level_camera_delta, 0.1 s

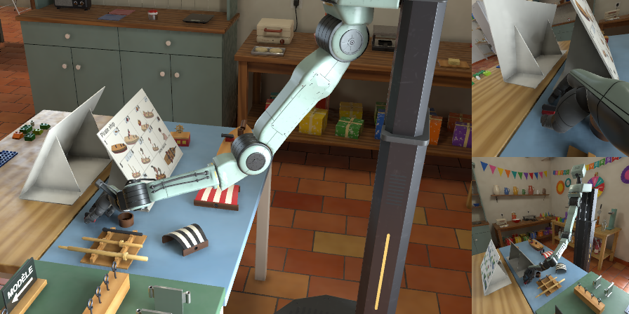R -440 939 1443, -72 69 2, 4 1 100, 19, tips 19 29 148, 20 83 150, 8 53 90, -13 48 79. Base. Camera 963, 1 45 89, 100 -1 0

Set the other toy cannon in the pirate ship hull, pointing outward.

R499500500500500500501t500500500i499500500m499500499r500500500
